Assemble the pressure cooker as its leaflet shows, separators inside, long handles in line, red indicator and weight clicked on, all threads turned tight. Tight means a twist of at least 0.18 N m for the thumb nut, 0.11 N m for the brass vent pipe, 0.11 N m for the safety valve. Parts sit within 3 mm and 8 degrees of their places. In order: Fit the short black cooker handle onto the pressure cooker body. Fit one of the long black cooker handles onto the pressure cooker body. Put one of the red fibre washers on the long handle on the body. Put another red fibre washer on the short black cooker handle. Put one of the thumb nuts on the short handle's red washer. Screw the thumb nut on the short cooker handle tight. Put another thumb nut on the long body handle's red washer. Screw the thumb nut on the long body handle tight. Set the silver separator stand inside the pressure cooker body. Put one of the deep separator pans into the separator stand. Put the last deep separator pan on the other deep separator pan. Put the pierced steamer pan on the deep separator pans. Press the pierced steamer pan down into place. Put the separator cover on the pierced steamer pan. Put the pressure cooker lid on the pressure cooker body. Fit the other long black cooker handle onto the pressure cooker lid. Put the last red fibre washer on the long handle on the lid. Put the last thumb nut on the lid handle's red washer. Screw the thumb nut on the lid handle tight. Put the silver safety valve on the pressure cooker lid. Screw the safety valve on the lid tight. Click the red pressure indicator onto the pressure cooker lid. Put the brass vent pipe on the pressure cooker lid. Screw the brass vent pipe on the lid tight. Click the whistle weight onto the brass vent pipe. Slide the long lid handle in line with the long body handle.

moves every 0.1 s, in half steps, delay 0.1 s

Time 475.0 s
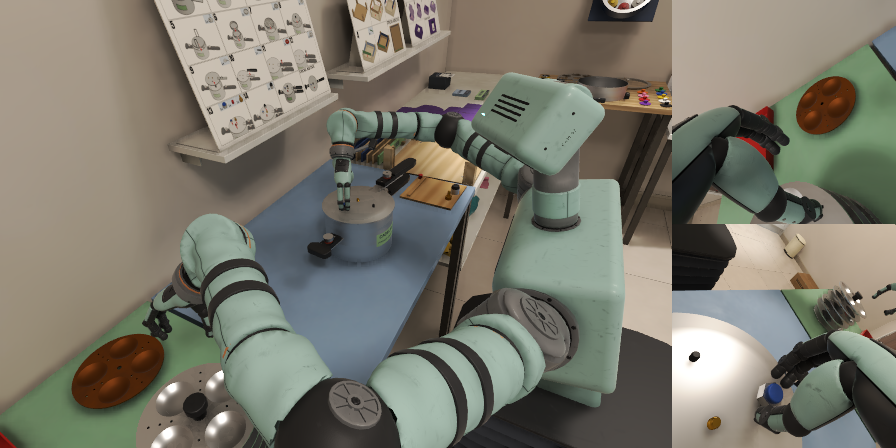C535 R498635468500600500500500400032t513517605i520562605m506562606e565598493 L432622353500600500599500490059t512496604i518425605m503424605e493577285

R502486499502400501500
R505492497500400500500
R503494497500400500500
R502496499502400501500
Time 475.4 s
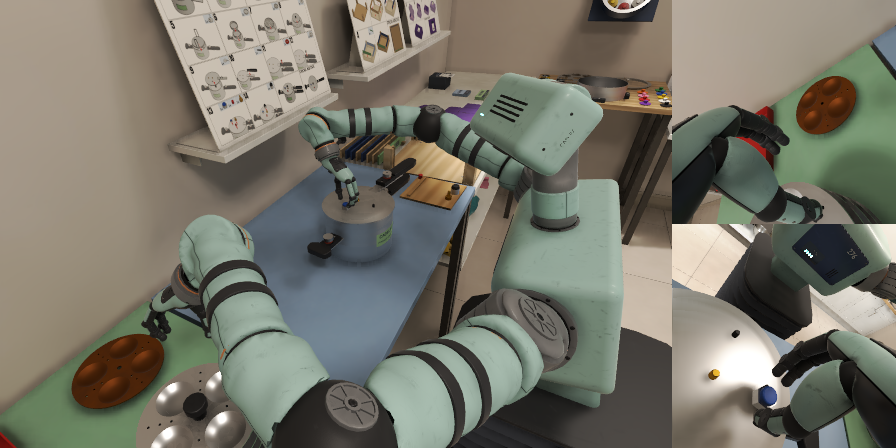C535 R498633467500600499570500429033t513516605i520562605m506562606e550587477 L432622353500600500599500490059t512496604i518425605m503424605e493577285

R502496499501400502500
R504496499502398501500
R506498502502398501500
R506498502502398501500
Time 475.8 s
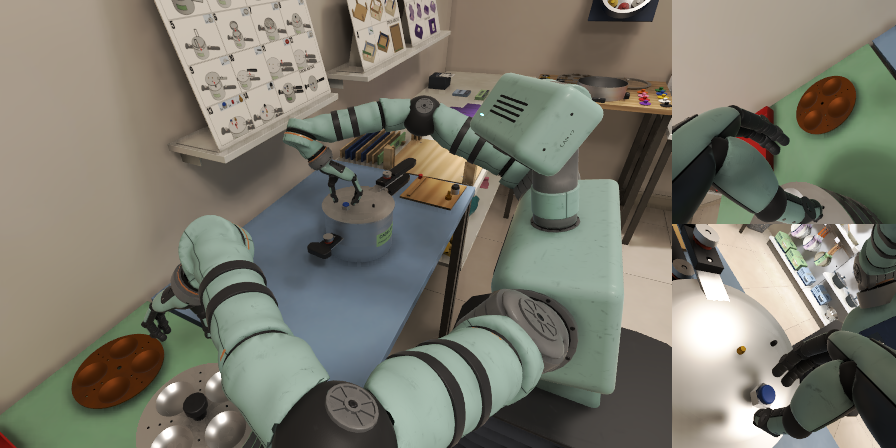C535 R498633467500600499600500497033t513516605i520562605m506562606e546577466 L432622352500600500599500490059t512496604i518425605m503424605e493577285

R506498502502400501500
R504498501502400501500
R502496501502400501500
R504496501500402500500
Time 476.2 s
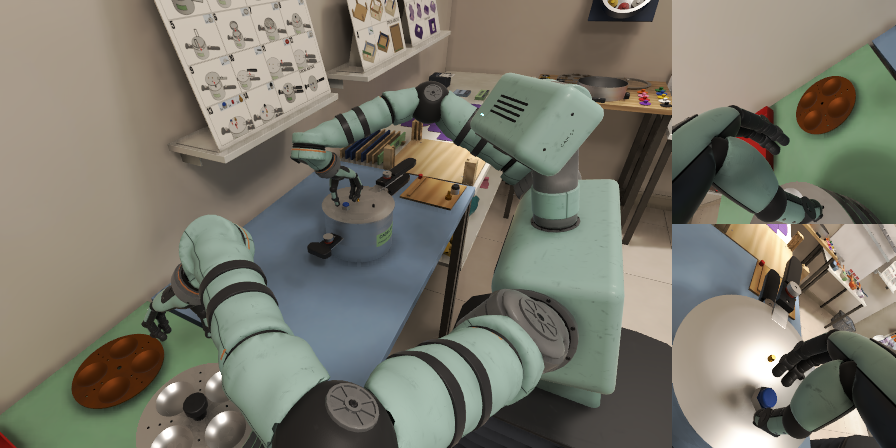C535 R498633468500600500573500569033t513516605i520562605m506562606e552569467 L432622353500600500599500490059t512496604i518425605m503424605e493577285

R504496501499402502500
R502498501499402502500
R502504501500402500500
R504512501500400500500
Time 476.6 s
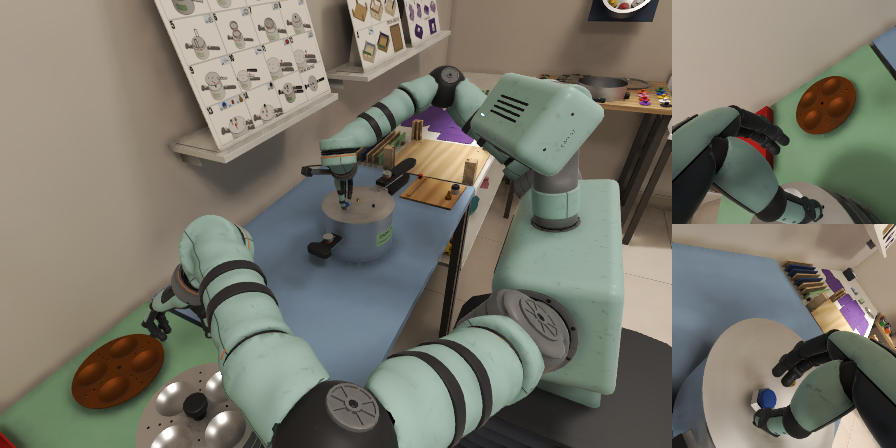C535 R498633467500600500505500600033t513516605i520562605m506562606e562565475 L432622353500600500599500490059t512496604i518425605m503424605e493577285

R504514501498402501500
R504512501498410501500t500504500i500498500m500497500
R504506501499444502500t500506500i500496500m500494500
Rt500506500i500496500
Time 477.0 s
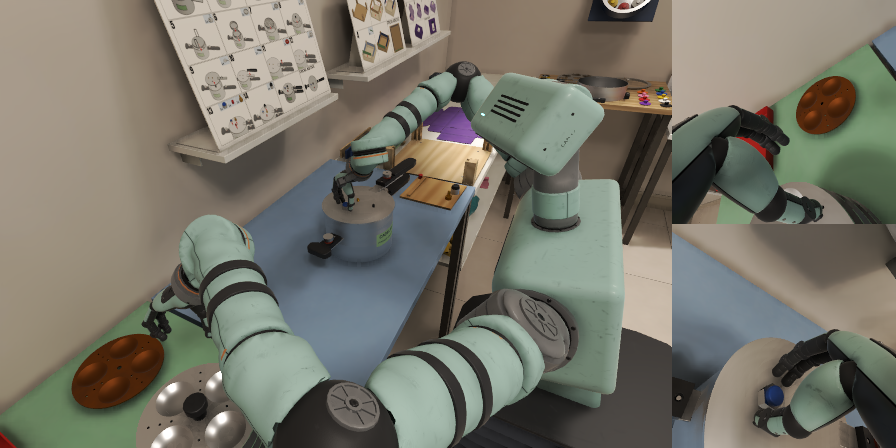C535 R498636467500600501439500579031t513517605i520562605m506561606e574568486 L432622353500600500599500490059t512496604i518425605m503424605e493577285

Rt500505500i500496500m500494500
Rt500505500i500496500m500494500
R501498502t500500499i500496501m500494500
Ri500496500m500494499
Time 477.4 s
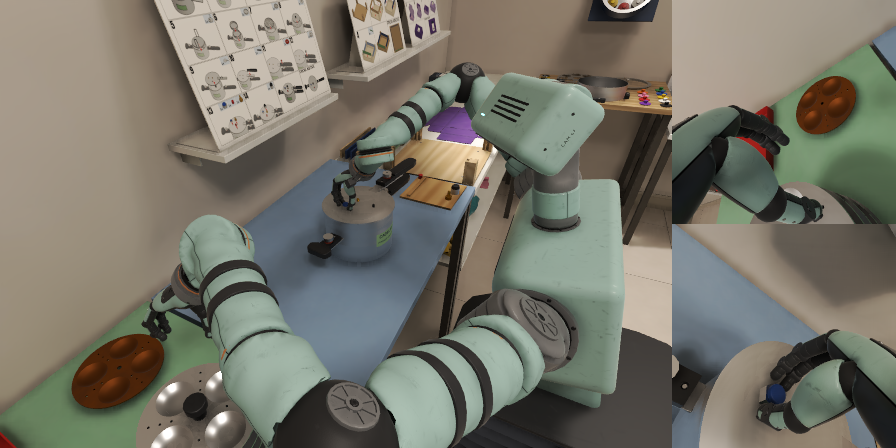C535 R498636467500600500437499577021t513522605i520557605m506554606e574568486 L432622352500600500599500490059t512496604i518425605m503424605e493577285

Rt500499499i500495500m500499499
Ri500493499
hold
Ri500497500
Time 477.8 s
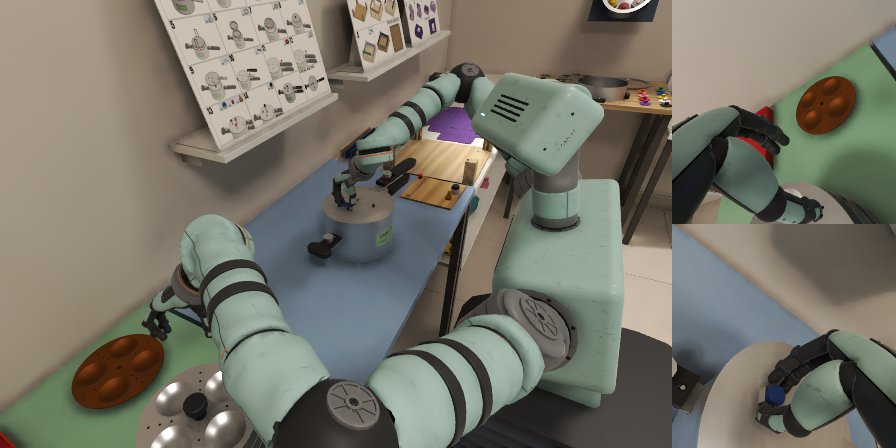C535 R498637467500600500437500578020t513519604i520551605m506553605e574568486 L432622353500600500599500490059t512496604i518425605m503424605e493577285

Rt500505499i499499499m500498499
Rt501510498i499497498m499495498
Rt501513497i498495498m499494498
R502498499500506500500
R502498501500542500500t500507499i499496499m500497499
R504500501500582500500
